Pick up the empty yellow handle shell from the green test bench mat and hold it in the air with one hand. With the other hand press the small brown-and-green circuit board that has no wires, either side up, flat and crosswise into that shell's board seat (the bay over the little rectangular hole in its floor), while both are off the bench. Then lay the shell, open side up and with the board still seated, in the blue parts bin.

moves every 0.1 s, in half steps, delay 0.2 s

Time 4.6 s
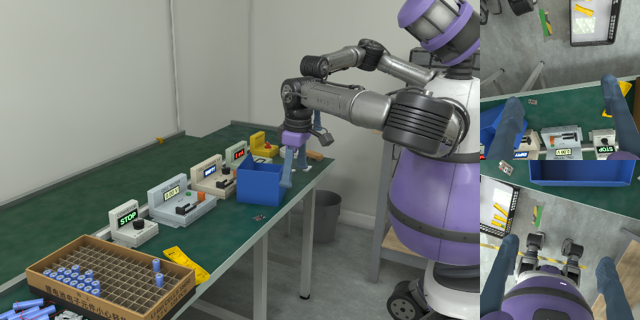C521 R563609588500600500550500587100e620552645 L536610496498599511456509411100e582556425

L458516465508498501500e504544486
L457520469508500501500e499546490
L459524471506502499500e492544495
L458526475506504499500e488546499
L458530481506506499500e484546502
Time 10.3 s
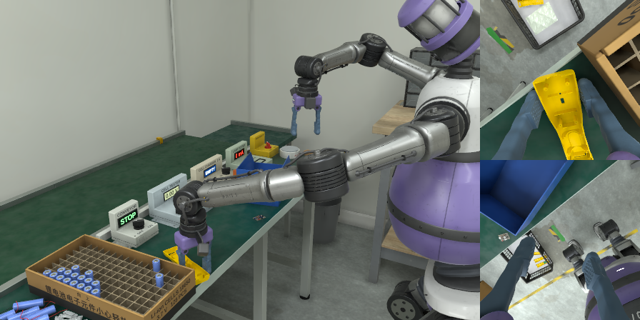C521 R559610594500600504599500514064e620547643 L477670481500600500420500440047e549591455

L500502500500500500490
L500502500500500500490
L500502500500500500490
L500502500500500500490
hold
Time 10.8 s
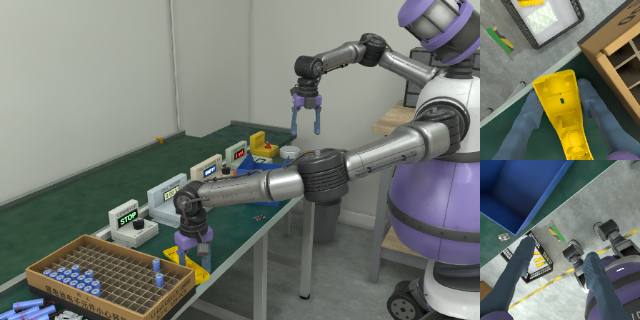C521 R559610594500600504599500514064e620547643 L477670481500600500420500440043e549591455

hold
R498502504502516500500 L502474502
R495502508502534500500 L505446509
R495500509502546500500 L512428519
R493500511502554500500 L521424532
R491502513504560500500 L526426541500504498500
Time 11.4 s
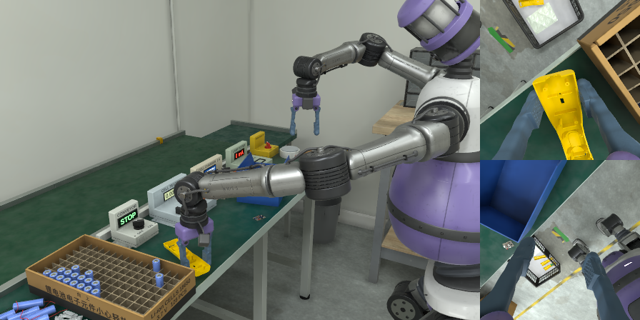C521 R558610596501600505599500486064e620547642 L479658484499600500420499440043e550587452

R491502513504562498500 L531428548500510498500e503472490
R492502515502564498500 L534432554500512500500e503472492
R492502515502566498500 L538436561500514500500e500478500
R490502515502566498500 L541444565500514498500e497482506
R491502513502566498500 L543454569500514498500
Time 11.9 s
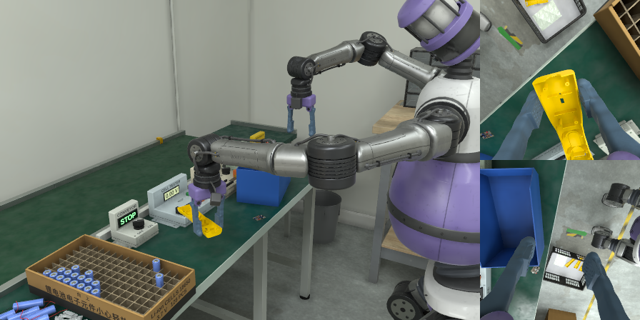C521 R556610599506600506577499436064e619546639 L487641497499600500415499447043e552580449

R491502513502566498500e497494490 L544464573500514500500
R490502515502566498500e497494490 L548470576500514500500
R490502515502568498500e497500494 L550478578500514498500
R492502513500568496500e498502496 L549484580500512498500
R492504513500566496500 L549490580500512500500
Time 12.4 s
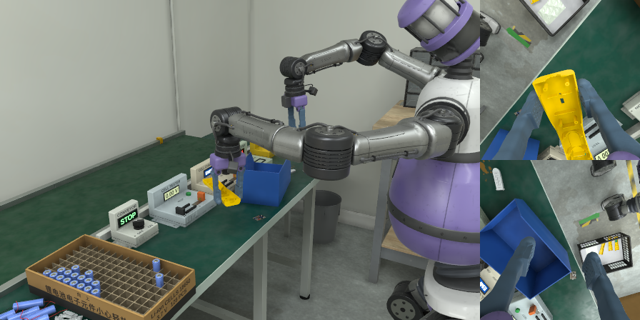C521 R553611604512599502516500401064e618545637 L501630519499600500408499460043e549576454

R491502513500564498500 L549496580502514500500
R491502513498566498500 L549498580502514500500
R490502515498566498500 L549498580500514500500
R490502515498566496500 L551498580500514500500e482492550
R489502513498566496500 L551498580500514498500e484488555
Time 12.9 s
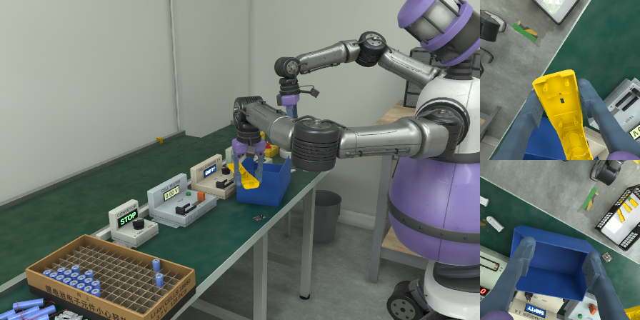C521 R551612607513599494460500408064e618546637 L514629539498600500404498471043e544576465

R489502513498566498500 L549498580502514500500
R491502513498566498500 L549498580502514500500
R491502513498566498500e509488509 L551496582500514500500
R489502513498566500500 L551498580500512500500
R489502513498562500500 L549500580502512500500
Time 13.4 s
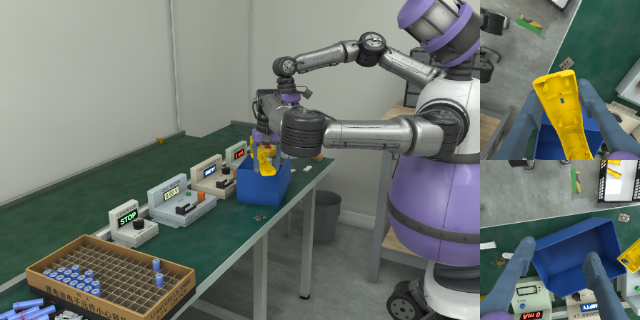C521 R548612611508598484410500456064e620546639 L529628564498600500401498486043e540574483

R491502511498554500500 L550500578502514500500
R493500509498546500500 L546498574500514500500
R495500508498538500500 L543496569500512500500e505494565
R495500506498520500500e503500506 L538498561502510500500e510492557
R498500502500506500500 L531498550502508500500
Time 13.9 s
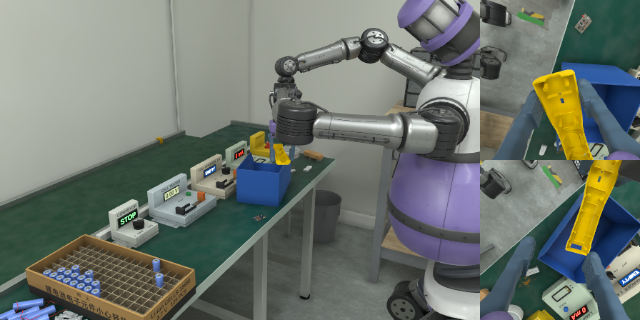C521 R546613614501598480400500498064e622543642 L541628583498600500400498497043e540573503

L517500528
L505498509
hold
hold
R500524496500498502492
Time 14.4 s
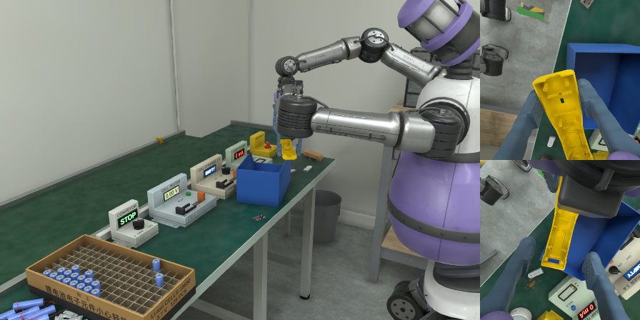C521 R545613614500598480400500500064e622543642 L545628590498600501400498500043e541573509

R499546490
R499552490
R499546490
R501536492
R501528494
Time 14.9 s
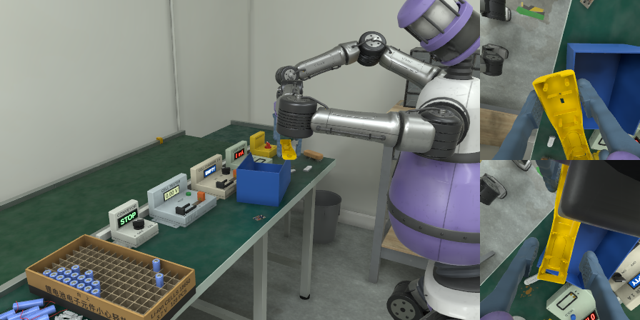C521 R545623612500598480400499499056e620547642 L545628590498600501400498500043e541573509

R500516498
R500506500
R500500500500500502500
R500500500500500502460 L502500500
R500500500500500500460
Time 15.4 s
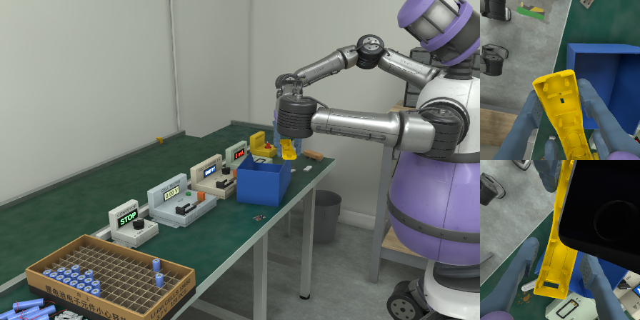C521 R545627611499598480400499499056e620549642 L545628590498600501400498500043e541573509

R500500500500500500460
hold
R500498500500500500460
R500498500500500500490 L500500500
R500498500500500500490
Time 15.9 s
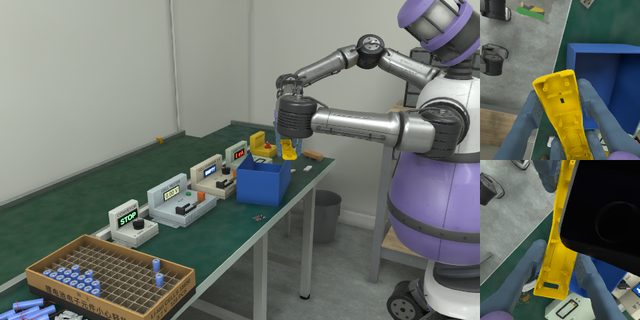C521 R545627611499598480400499499036e620549642 L546628590498600501400498500043e541573509

R500500500500500500490
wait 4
L500500500500500500521
hold
hold
hold
L499492488
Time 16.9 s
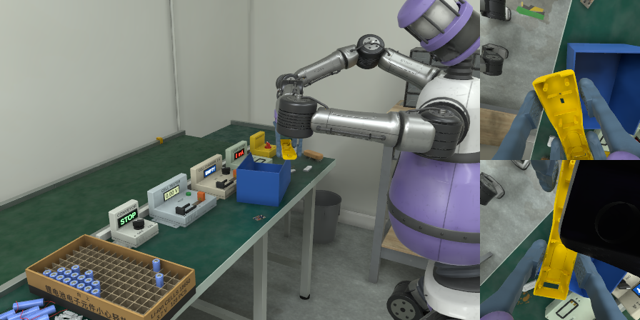C521 R545627611499598480400499499036e620549642 L546628590498600501400498500064e541573509

L500474466
L496468447500506500500
L486478442500514500500
L470500444498524500469
L454524447498536498500
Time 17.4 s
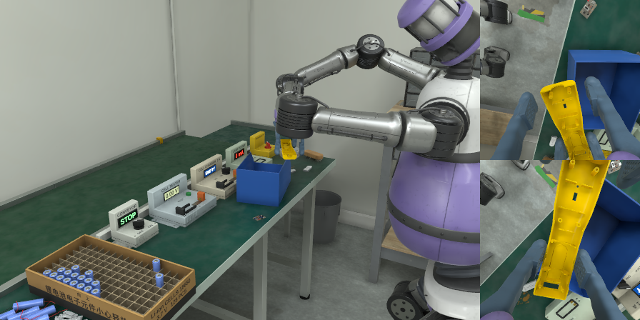C521 R545627611499598480400499499036e620549642 L545623581498600501400498503064e540571499

L443544449498544498500e498522447
L439558453500548500500e501524456
L444568460500550500500e500528464
L452576464498552500500
L459578471500550500500
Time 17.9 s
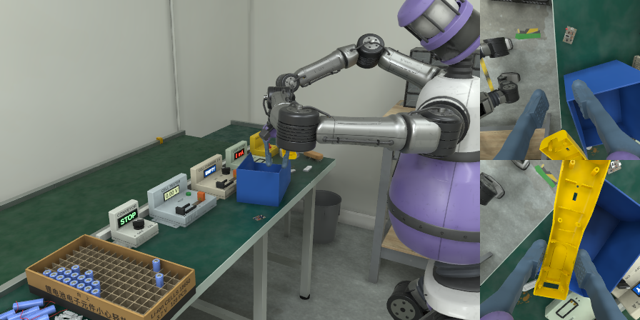C521 R546627611499598480400499499036e620549642 L529635566500600501411499545033e539578486

L470584477500546500500
L478576483500538502500
L483566488498528502500
L491544493500518500500
L496520498
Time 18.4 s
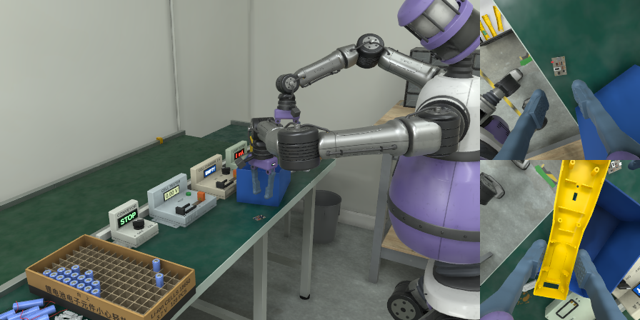C521 R545627611499598480400499499036e619548642 L521656560500600500435500576033e540587484

hold
hold
hold
hold
L496520498
L494538495500502500500
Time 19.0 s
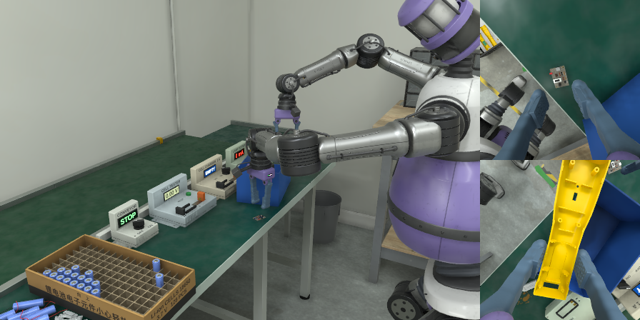C521 R545627611499598480400499499036e619548642 L521659560500600500437500578033e540588484

L494544495
L494540497
L498532500
L500524500
L500512500
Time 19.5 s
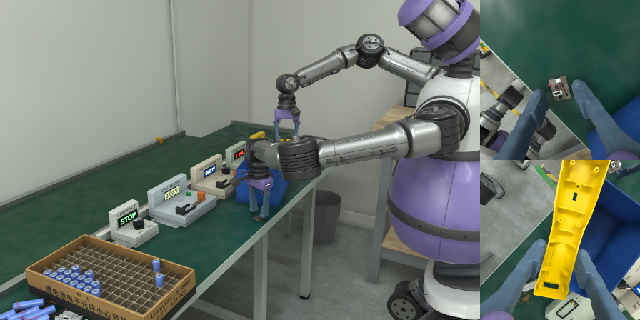C521 R545627611499598480400499499036e619548642 L520669559501600500438500578033e541593485

hold
L500504500500500500490
hold
hold
hold
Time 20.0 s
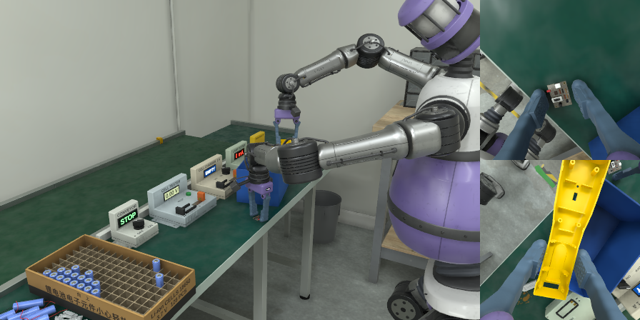C521 R545627611499598480400499499036e619548642 L520670559500600500438500578027e541594485

hold
hold
L505504492500486500500
L512504485500472500500
L520506480500464500500
L524506481500462500500
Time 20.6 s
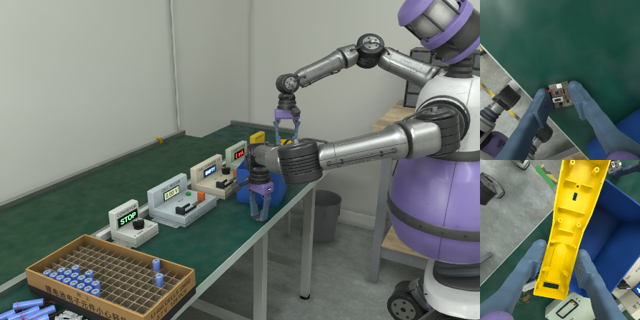C521 R545627611499598480400499499036e619548642 L521670558500600500428499569023e541594483

L524506483498466498503e502496482
L522506486498472498500
L515506490498484498500
hold
hold
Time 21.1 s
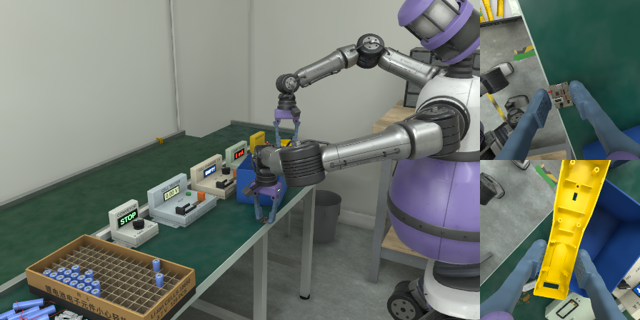C521 R545627611499598480400499499036e619548642 L525670555499600500413499550026e541593479

hold
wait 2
L502506498505500509500
L502508502510500519500
L500506504512500521500
L499504508512500519500
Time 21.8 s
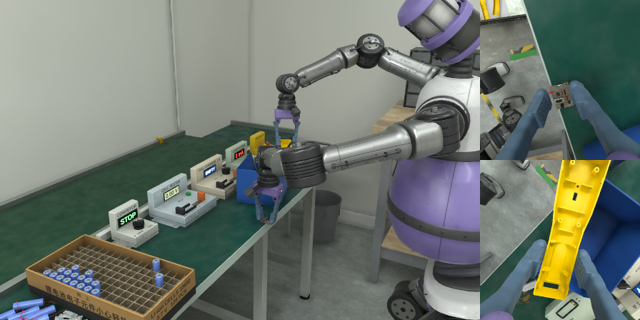C521 R545627611499598480400499499036e619548642 L525671555492600504414491550025e542594476

hold
L500502502
L500500502500500500500
L500500502500500500492
hold
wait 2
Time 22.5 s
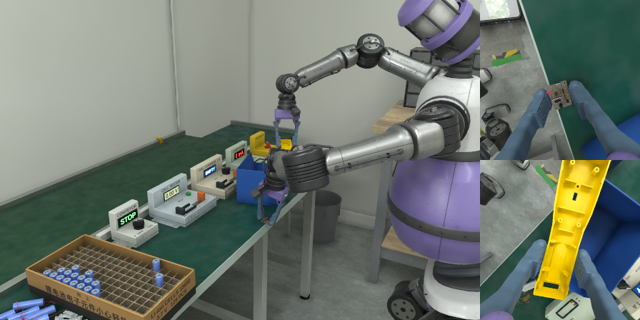C521 R545627611499598480400499499036e619548642 L525671556483598510415481549023e543594474

hold
hold
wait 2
L495484506
L491466511500502500500
L490448517500512500500
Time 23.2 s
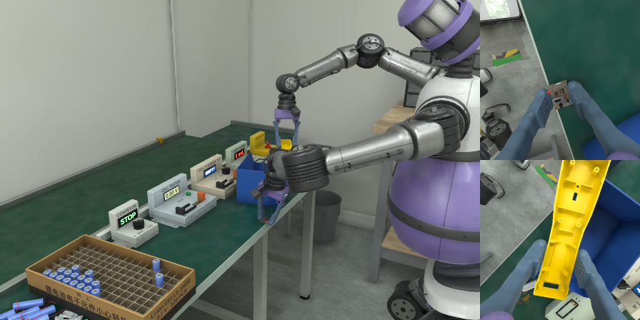C521 R545627611499598480400499499036e619548642 L525669557483598510415481549022e542594474

L496438520498522498500
L504424523496530496500
L509414523495538493500e492456517
L515410524493542493500
L522408523492544495500
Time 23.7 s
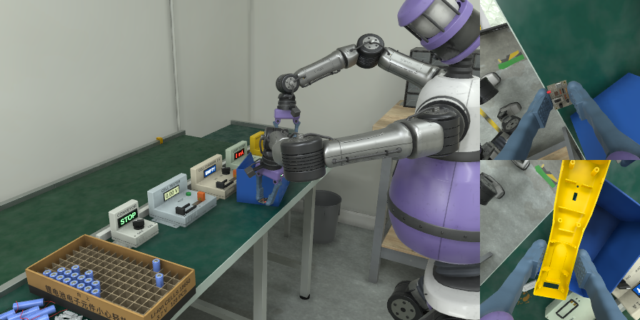C521 R545627611499598480400499499036e619548642 L525648562489599511431485571022e541585477

L526408523492544495500
L527410525492544495500
L530418534492542497500
L537426546492542497500e497458560
L540444561492542497500
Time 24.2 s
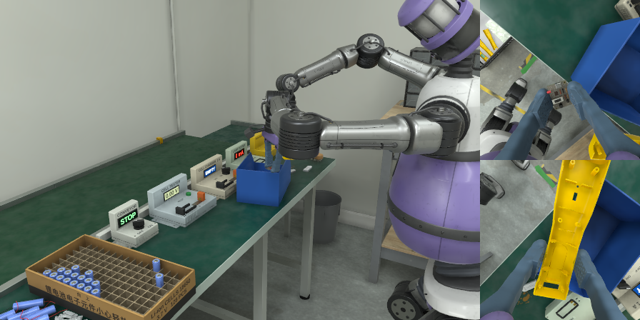C521 R545627611499598480400499499036e619548642 L532626569496600507462492592022e539575485

L543464569492540499500
L539484569494536499500
L533496564494530499500
L528504555498516500500
L523506545
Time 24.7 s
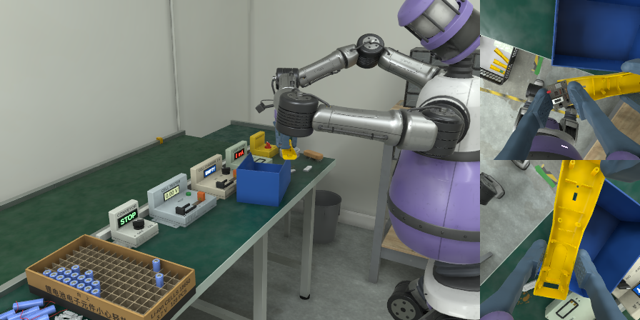C521 R545627611499598480400499499036e619548642 L543617587499600500497500600022e541570507

L513504526
hold
hold
hold
L500500500
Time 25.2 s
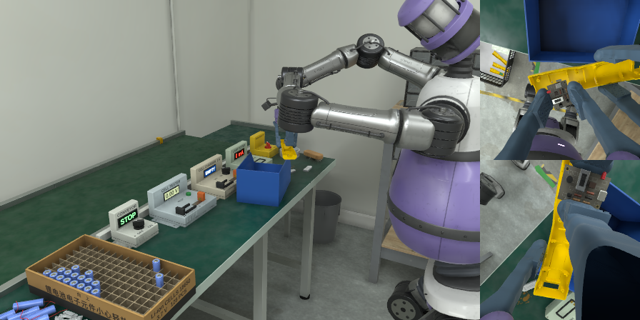C521 R545627611499598480400499499036e619548643 L546618593499600501499499600022e542570513

L500502500
L500512500e500498500
L498524500500500502500
L498528500
L500526500
L500522500
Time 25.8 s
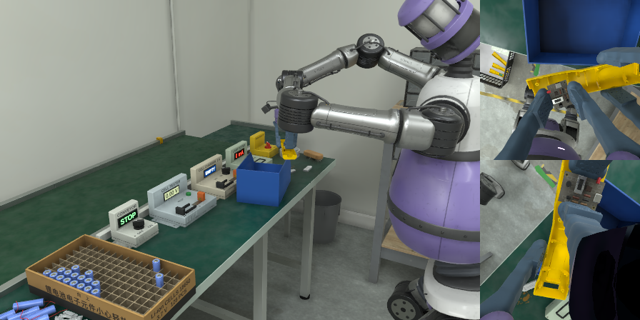C521 R545627611499598480400499499036e619548642 L546622593498600501499499600022e542571513

L500518500
L500510500
hold
hold
L500500500500500500510
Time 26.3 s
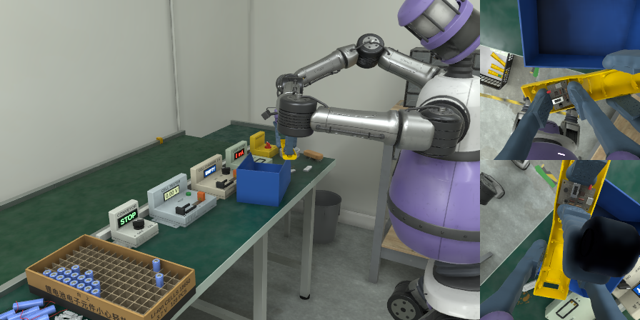C521 R545627611499598480400499499036e619548642 L546626593498600501499499600022e541573512

L500500500500500500506
hold
hold
hold
L500496500
L500494500500500500472
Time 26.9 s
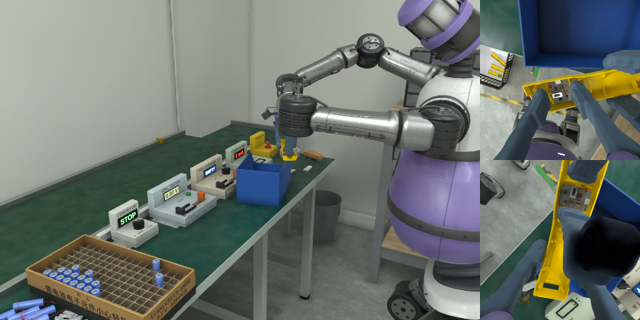C521 R545627611499598480400499499036e619548642 L546626593498600501499499600028e541573512

hold
L500498500
hold
L500502500
L500506502
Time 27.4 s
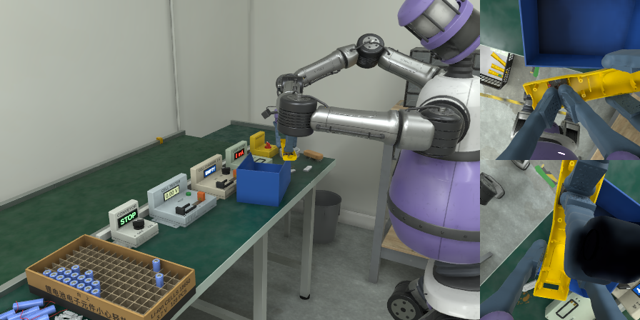C521 R545627611499598480400499499036e619548642 L546625593498600501499499600000e541573512

L500510502
L500508500
L500506500
hold
L500494500
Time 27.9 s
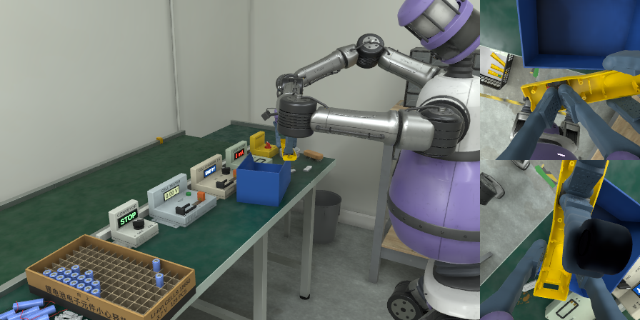C521 R545627611499598480400499499036e619548642 L546627593498600501499499600000e541574513

L500482500
L500466500
L500450500
L502456500
L502480498
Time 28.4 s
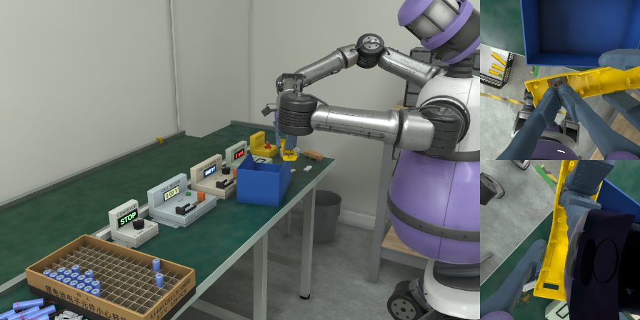C521 R545627611499598480400499499036e619548642 L546620593498600501499499600000e542571513

hold
L498500500
hold
L499490488
L496472467e496480467
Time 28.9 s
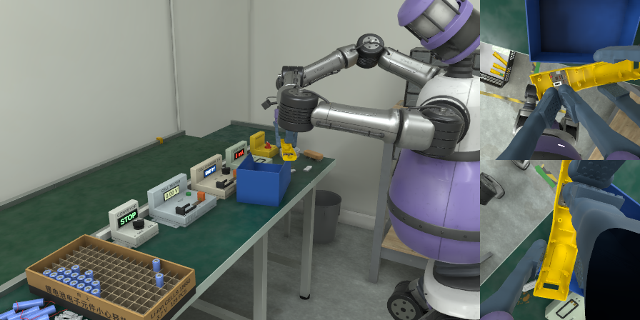C521 R545627611499598480400499499036e619548642 L546617593498600501499499600000e542570513

L486462446
L474466429
R489502507498506500500 L461476419500500500540
R472508519498514500500e489532505 L453488414500500500540
R459514528498522498500e482548500 L451494412500500500540
